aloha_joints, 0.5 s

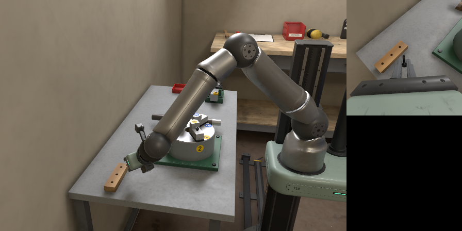R joints 70 41 15 98 -71 55 -56, 216 -579 69, -47 -51 -73, -73 68 0, 12. Torso joints 418. Base. Camera 1021 -273 677, -88 -18 -44, -20 98 0
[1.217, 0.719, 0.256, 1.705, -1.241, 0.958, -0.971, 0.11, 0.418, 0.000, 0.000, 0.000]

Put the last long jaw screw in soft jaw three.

[1.543, 0.494, 0.388, 1.759, -0.673, 1.007, -1.239, 0.00, 0.418, 0.000, 0.000, 0.000]
